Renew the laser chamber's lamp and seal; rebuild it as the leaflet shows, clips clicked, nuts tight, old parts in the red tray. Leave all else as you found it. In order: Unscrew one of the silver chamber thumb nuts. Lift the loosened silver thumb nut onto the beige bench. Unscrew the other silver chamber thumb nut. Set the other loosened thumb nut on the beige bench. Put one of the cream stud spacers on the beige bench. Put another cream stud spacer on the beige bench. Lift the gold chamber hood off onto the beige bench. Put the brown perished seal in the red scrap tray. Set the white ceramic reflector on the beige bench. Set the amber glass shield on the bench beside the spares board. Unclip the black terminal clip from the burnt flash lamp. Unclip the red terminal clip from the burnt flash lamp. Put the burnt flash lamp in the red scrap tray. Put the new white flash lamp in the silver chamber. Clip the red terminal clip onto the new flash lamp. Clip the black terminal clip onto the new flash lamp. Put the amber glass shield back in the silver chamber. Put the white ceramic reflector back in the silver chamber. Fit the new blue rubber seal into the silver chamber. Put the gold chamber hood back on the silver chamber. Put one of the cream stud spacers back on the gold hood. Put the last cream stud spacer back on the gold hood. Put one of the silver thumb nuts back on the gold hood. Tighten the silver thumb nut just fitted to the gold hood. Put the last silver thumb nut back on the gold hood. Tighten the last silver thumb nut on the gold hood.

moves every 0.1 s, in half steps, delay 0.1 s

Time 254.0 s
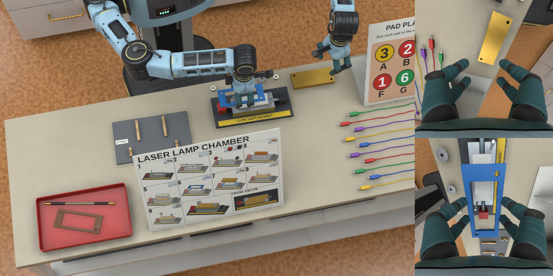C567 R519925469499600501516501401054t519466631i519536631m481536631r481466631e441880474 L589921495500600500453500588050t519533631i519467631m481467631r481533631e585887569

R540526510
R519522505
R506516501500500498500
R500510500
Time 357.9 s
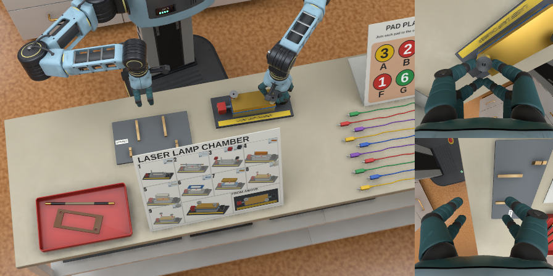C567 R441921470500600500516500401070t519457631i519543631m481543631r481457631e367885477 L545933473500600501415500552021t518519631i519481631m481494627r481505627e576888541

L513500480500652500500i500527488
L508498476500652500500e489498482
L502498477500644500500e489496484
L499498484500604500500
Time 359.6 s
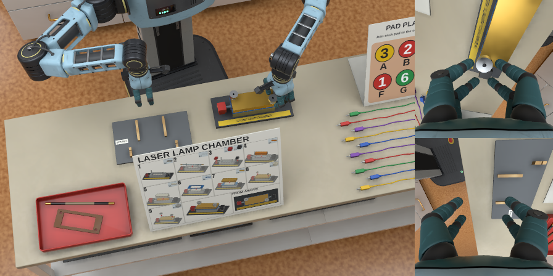C567 R440921470500600500516500401070t519457631i519543631m481543631r481457631e367885477 L546933471500600500444500583036t518527631i519475632m481482629r481517629e576888540

L480498515500344500500m500495501r500506501e500490502
L477500510500344500500m500497501
L476500504500346500500
L475498498500346500500
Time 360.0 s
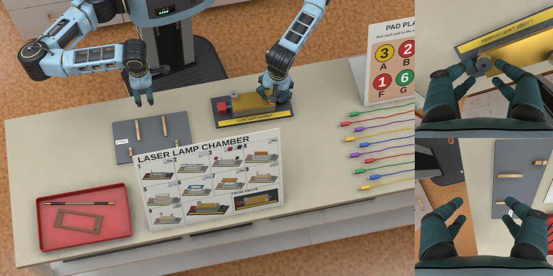C567 R440921470500600500516500401070t519457631i519543631m481543631r481457631e367885477 L543933473500600500400500509035t518526631i519475632m481476631r481524630e576887541

L477498494500346500500m500499500
L478498489500346500500
L482500487500346500500
L485500482500346500500e487488482
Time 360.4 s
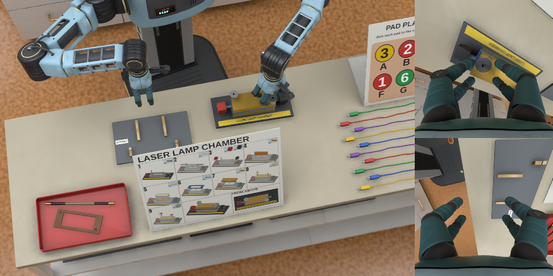C567 R440921470500600500516500401070t519457631i519543631m481543631r481457631e367885477 L539933472500600500429500430034t518526631i519475632m481475631r481524631e575887539

L493500479500346500500e487490482
L497498478500346500500
L502498477500346498500
L507498479500346498500
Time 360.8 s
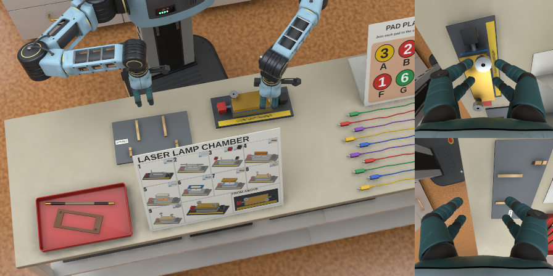C567 R440921470500600500516500401070t519457631i519543631m481543631r481457631e367885477 L538933468499600500509500400034t518526631i519475632m481475631r481524631e573886536

L511498482500346498500
L516498485498344500500
L518500489498346500500
L523500492500346500500e498492498
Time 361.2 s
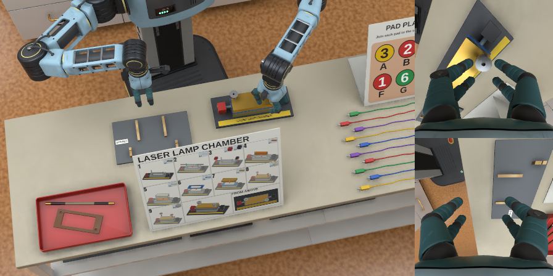C567 R440921470500600500516500401070t519457631i519543631m481543631r481457631e367885477 L540933465500600500582500443034t518526631i519475632m481475631r481524631e571885534

L524500498500346500500
L525498502500346500500
L524498508500346500500
L520498513500354500500
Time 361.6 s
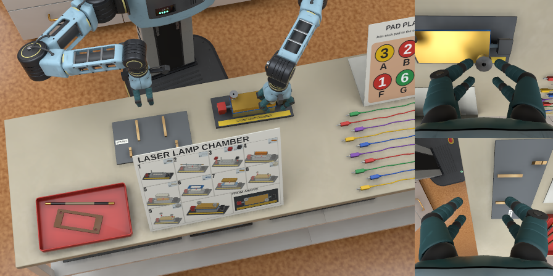C567 R440921470500600500516500401070t519457631i519543631m481543631r481457631e367885477 L544933464500600500596500527034t518526631i519475632m481475631r481524631e572884535

L514498512500394500500
L508498509500442500500
L503498504500478500500
L500500502
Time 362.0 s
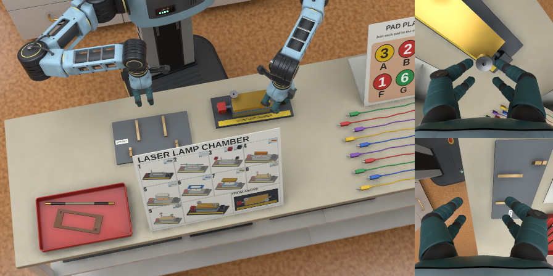C567 R440921470500600500516500401070t519457631i519543631m481543631r481457631e367885477 L546933465500600500567500575034t518526631i519475632m481475631r481524631e573884537

hold
hold
Lt500495500i500506500m500505500r500491501
L498498502500502500500
L498498502500506500500t500495500i500506499m500505500r500496500
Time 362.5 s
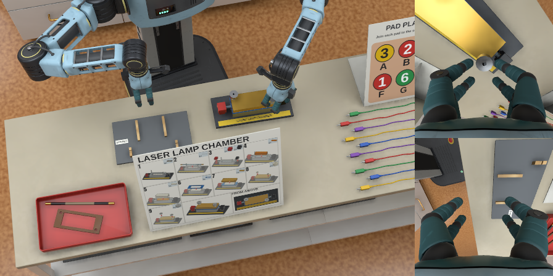C567 R440921470500600500516500401070t519457631i519543631m481543631r481457631e367885477 L546933465500600500566500575032t518524631i519476632m481476631r481523631e573884537

L498498500500510500500t500495500i500506500m500505500r500497500
L498498500498518500500t500499500i500501500m500505500
L496500499498532500500t500494498i500510497m500508498r500490497
L489500496500568500500t500488495i500519492m500515493r500482492
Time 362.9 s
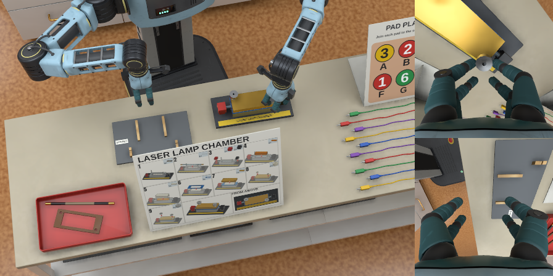C567 R441921470500600500516500401070t519457631i519543631m481543631r481457631e367885477 L546933465500600500569500572024t518521632i519480632m481482631r481517631e573884537

L485500492500608500500t500486494i500522490m500517492r500481491
L479498495500636500500t500488496i500519492m500510495r500489495
L475498498500648500500t500487495i500521491m500508496r500492496
L474498504500652500500t500486495i500523490m500510495r500490495e492496491
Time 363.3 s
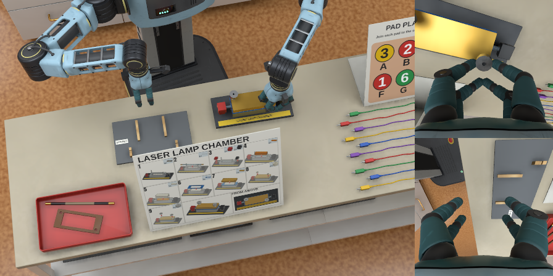C567 R440921470500600500516500401070t519457631i519543631m481543631r481457631e367885477 L543933464500600500598500520022t518519630i519481631m481492627r481504626e572885535

L475498510500652500500t500485494i500525489m500511495r500489494
L478498514500652500500
L482498517498652500500i500524489
L487498522498652500500
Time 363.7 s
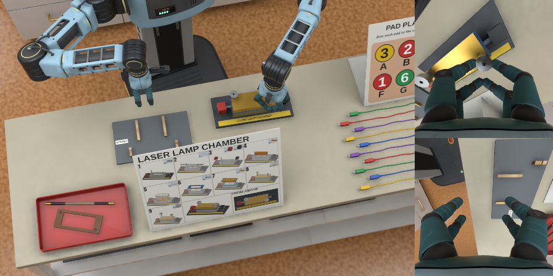C567 R440921470500600500516500401070t519457631i519543631m481543631r481457631e367885477 L540933464500600500585500447021t518519630i519481631m481493627r481504626e571885534

L492498526500652500500
L496498527500652500500
L502498526500652500500
L506498525500652500500
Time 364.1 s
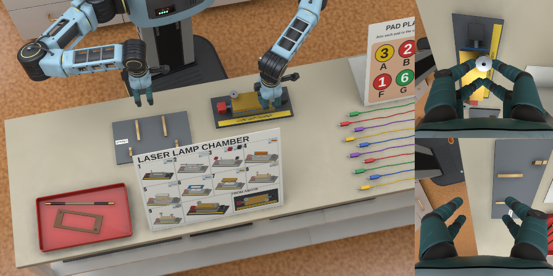C567 R440921470500600500516500401070t519457631i519543631m481543631r481457631e367885477 L538933468500600500515500401021t518519630i519481631m481493627r481504626e573886536

L512498522500652500500
L517498519500652500500e511502516
L521498517500652500500e511498518
L522498513498652500500
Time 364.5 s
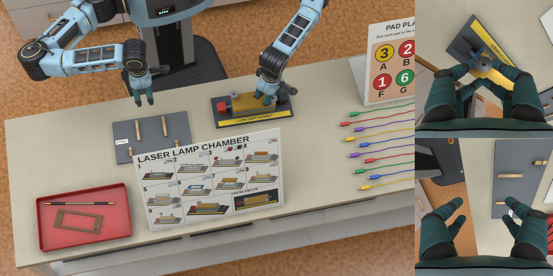C567 R440921470500600500516500401070t519457631i519543631m481543631r481457631e367885477 L539933472500600501434500425021t518519630i519481631m481493627r481504626e575887539

L524498508498652500500
L525498502500652500500
L526498498500652500500
L523498492500652500500
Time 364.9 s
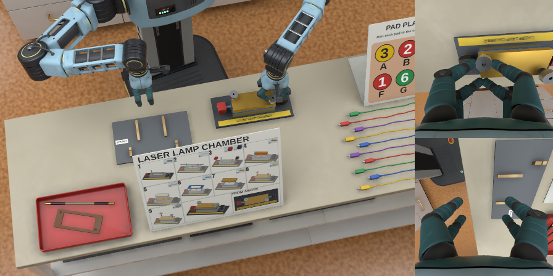C567 R441921470500600500516500401070t519457631i519543631m481543631r481457631e367885477 L543933473500600500400500501021t518519630i519481631m481493627r481504626e576887541

L520498487498652500500
L518498483498652500500
L513498480498652500500e492496485
L506498477500652500500
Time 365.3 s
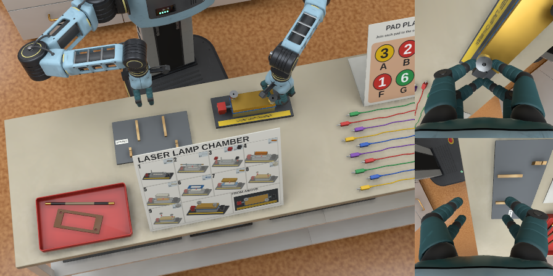C567 R441921470500600500516500401070t519457631i519543631m481543631r481457631e367885477 L546933472500600500436500577021t518519630i519481631m481493627r481504626e576889541

L502498477500644500500
L499498484500604500500
L498498490498558500500
hold
